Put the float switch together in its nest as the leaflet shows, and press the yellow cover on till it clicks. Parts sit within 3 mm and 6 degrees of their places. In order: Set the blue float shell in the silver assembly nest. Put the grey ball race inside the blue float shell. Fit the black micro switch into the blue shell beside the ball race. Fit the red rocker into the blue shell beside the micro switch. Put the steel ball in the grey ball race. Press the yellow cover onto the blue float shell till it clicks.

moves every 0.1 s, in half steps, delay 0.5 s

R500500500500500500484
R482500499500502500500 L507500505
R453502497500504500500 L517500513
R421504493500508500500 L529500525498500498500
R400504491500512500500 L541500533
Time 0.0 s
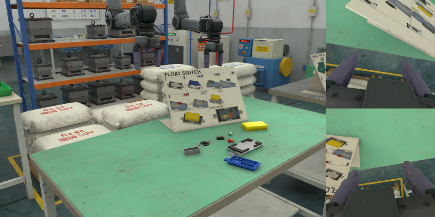C517 R484551567500600500422500437094e442502647 L569566659500600500422500437094e529507740

R388506491500514500500 L545500534498500498500
R384506492500516500500 L543500532497500496500
R384504492500518502500 L539500531497500496500
R382504492500520502500 L536500528
R382504488500522500500 L530500521498500498500
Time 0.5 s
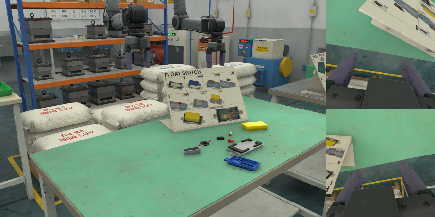C517 R472551566500600500419500441078e439503649 L574566663501600499422500437094e529507742

R384504490500522500500 L524500518
R384504492500522502500 L517500515
R384506490500524502500 L514500510
R382506488500524502500 L507500505
R382504490498522500500 L502500502
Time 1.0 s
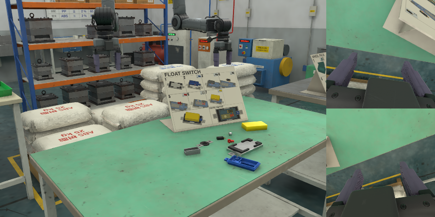C517 R439553563500600500410500456078e431505653 L585566671502600497422500437094e529507745

R384504492498522500500
R384504492500524502500
R384502490500522502500
R384502490500520500500
R388504491500518500500
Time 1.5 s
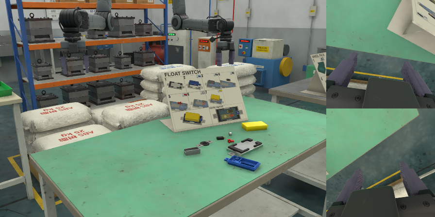C517 R407554560500600500403500477078e425504649 L589566674503600496422500438094e528507745

R393504492500518502500
R405504492498514502500
R415502492498512502500
R427502494500510500500
R436502494500506500500
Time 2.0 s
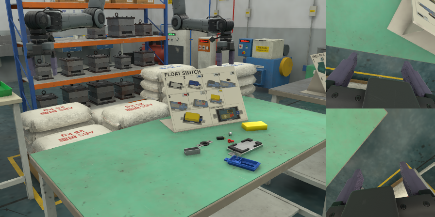C517 R374555557501600500400501497078e414500640 L589566674503600496422500437094e529507745

R450502495500504502500
R461500497500504502500
R471500499
R482500499
R492500500500502500500
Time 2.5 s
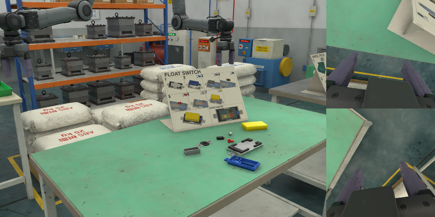C517 R350556555501600500400501509078e401491630 L589566674503600496422500437094e529507745

hold
hold
hold
B501500503
B502499509
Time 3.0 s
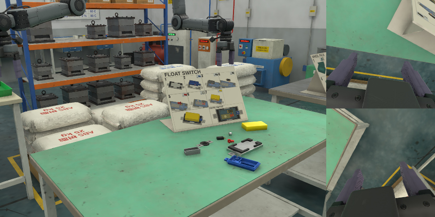C517 R342557554500600500401500512078e394485626 L589566674503600496422500437094e529507745

B504497519
B507496529
B509497537
B511499545
B513499553
R502502500 B515498560
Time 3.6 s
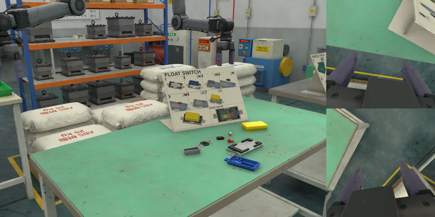C517 R344556552500600500401500511078e395484625 L589566675503600496423500437094e528507746

B517497566
B518496571
B518495574
B519494577
B519492579
